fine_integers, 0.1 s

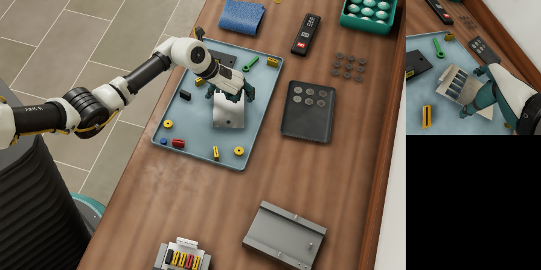R 649 -236 32, 1 -1 -100, 73 -69 1, 96, tips 15 -12 123, 23 106 124, 6 106 125, -10 40 66, -22 39 60. Base. Camera 15 -855 1192, 36 41 -84, 76 -66 0
64925,-23619,3235,28733,12414,110,9600,1508,-1228,12299,2324,10557,12428,591,10632,12533,-979,3964,6585,-2160,3932,5983,0,0,0

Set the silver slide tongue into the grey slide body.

64893,-23636,2649,28673,12391,170,9600,1492,-1200,12307,2262,10564,12424,544,10632,12533,-984,3967,6579,-2142,3941,5983,3,4,0
